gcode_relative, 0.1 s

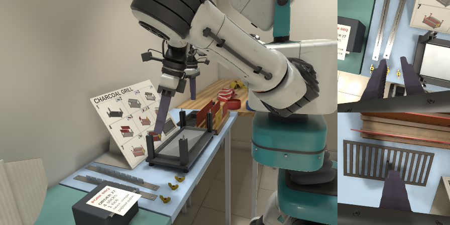R 507 -410 982, 0 0 -100, 0 100 0, 0. L 387 204 1042, 29 11 -95, 33 -94 0, 30. Base. Camera 57 763 1279, 45 -85 -29, -89 -44 -8

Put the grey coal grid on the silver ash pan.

T1 G91 G1 X1.1 Y-2.9 Z-8.7 A0.0 B0.0 C0.0 S28.0
